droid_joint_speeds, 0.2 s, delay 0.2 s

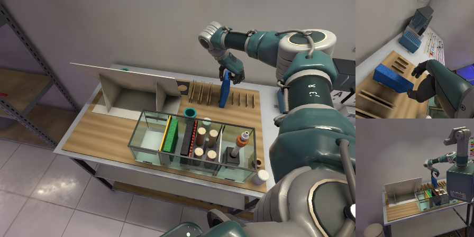R joints 85 54 -106 60 72 -99 138, 530 -512 177, 1 0 -100, -64 -77 0, 39, tips 15 19 124, 23 74 126, 7 74 125, -10 40 66, -21 39 60. Torso joints 775. Base. Head -28 54. Camera 119 -40 706, 51 -27 -82, -47 -88 0

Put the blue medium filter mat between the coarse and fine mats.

[-0.01, -0.01, 0.00, -0.01, 0.00, 0.00, 0.00, 0.59, 0.000, 0.000, 0.000, 0.000, 0.000, 0.000, 0.000, 0.000, 0.000, 0.000, 0.000, 0.000, 0.000, 0.000, 0.000, 0.000, 0.000, 0.000, 0.00, 0.00, 0.00]
